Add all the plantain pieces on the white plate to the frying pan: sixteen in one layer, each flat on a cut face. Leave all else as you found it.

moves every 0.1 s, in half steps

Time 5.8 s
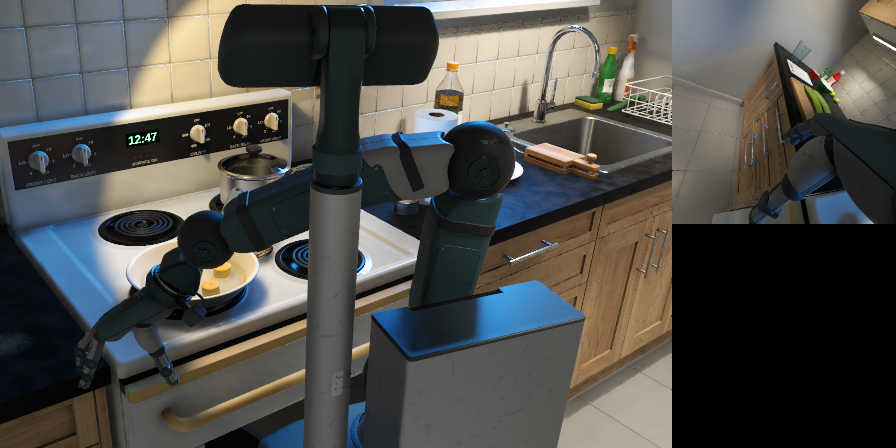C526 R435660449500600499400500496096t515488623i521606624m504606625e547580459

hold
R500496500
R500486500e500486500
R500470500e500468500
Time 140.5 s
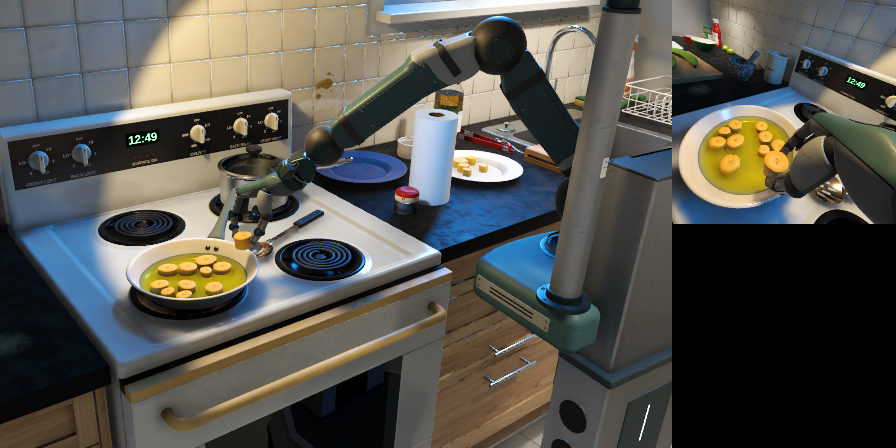C526 R462658561477591466417500555017t515524624i515569625m506545564e573562560

R488510481
R495504490500498500500
hold
hold
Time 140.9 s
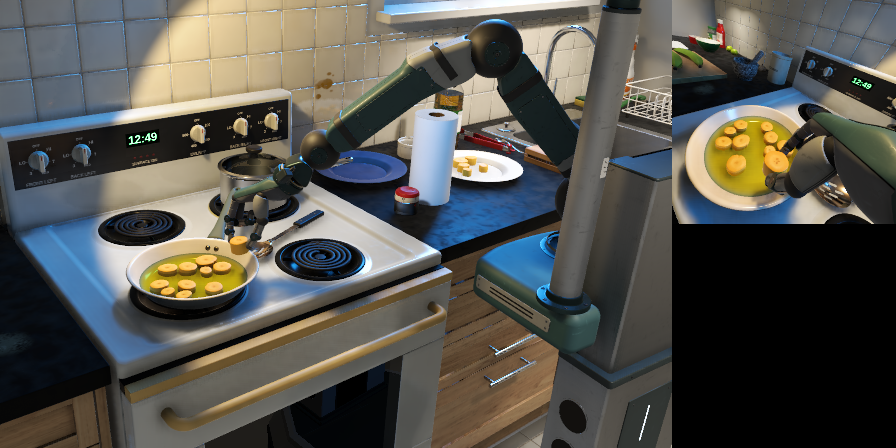C526 R461659559478591465416500554017t515524624i515569625m506545564e571564559

hold
hold
R493504493
R485510486500498500500
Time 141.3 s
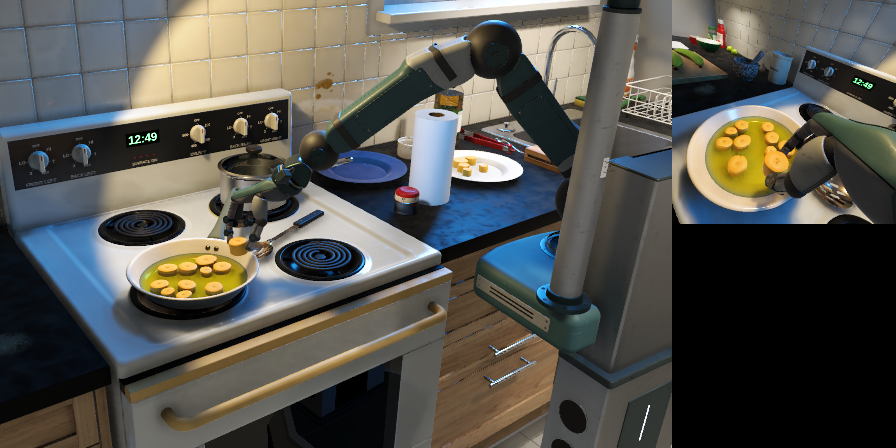C526 R460660558478591465416500554017t515524624i515569625m506545564e571564559

R477524481500496500500
R472536477
R480548481499498501500
R490554490
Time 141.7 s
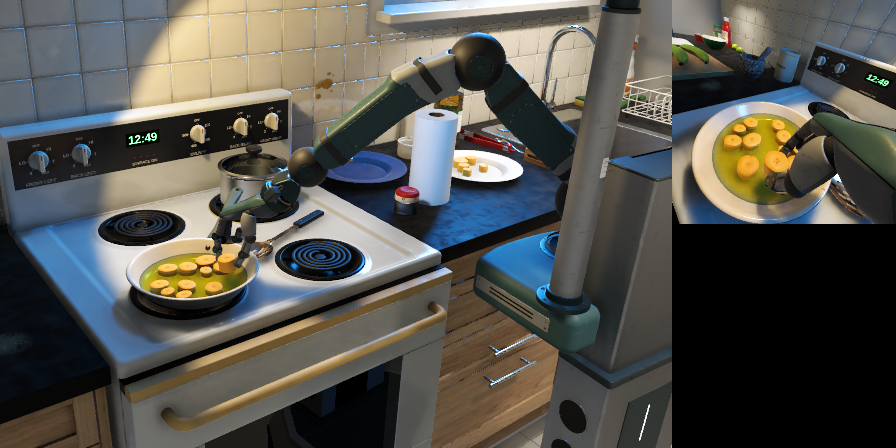C526 R455668554478591464415500552017t515524624i515569625m506545564e565569558

R497550497
R500540497
R498526490500498500500
R494516483500496500500
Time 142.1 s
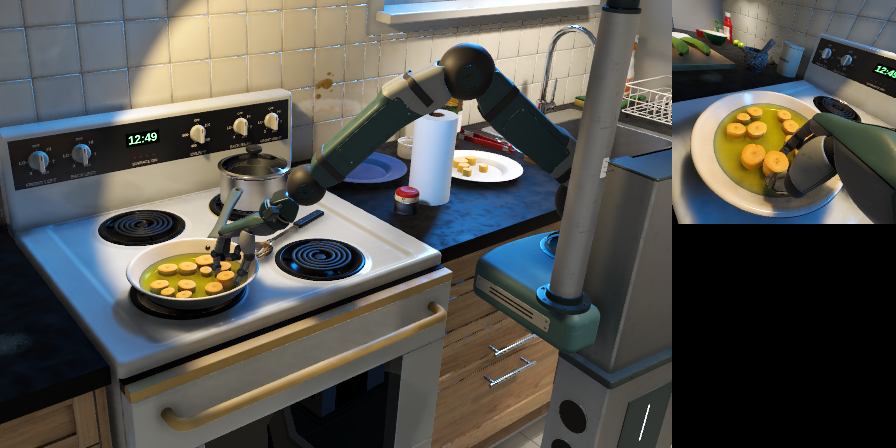C526 R454676553479591464414500551017t515524624i515569625m506545564e560574557

R491506478500496500500
R491502475500496500500
R491500472500496500500
R491500475500496500500
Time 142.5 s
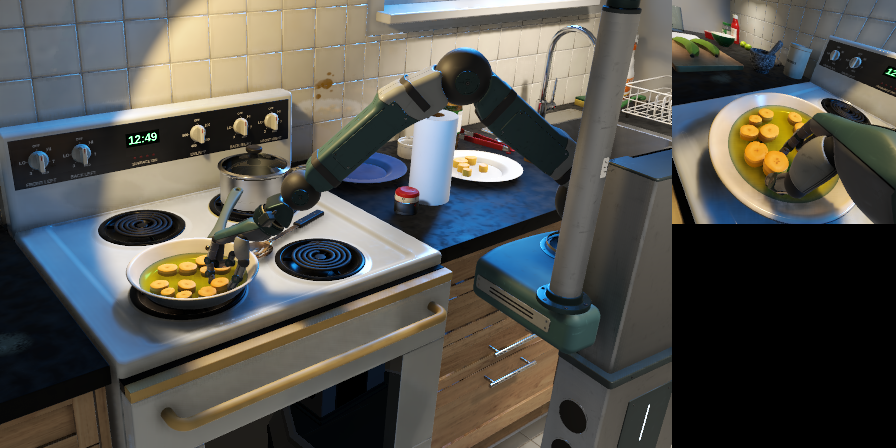C526 R452677547480591463413500549017t515524624i515569625m506545564e559575555

R494500480500496500500
R495498487
R497498492t500504499i500496499m500499502
Rt500499500i500501500m500499507
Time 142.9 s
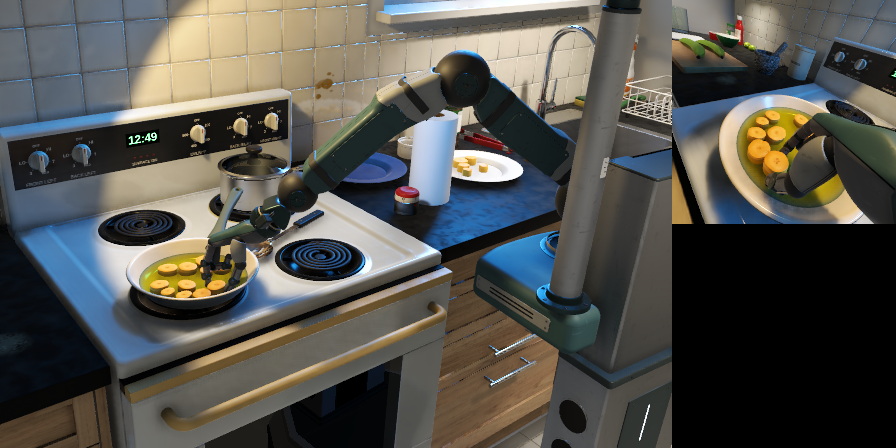C526 R451676545480591463412500547018t515524624i515569625m506544565e558576554

Rt500497500i500504500m500499509
Rt500497500m500500507
Rt501497500m500500503
Rm500500502
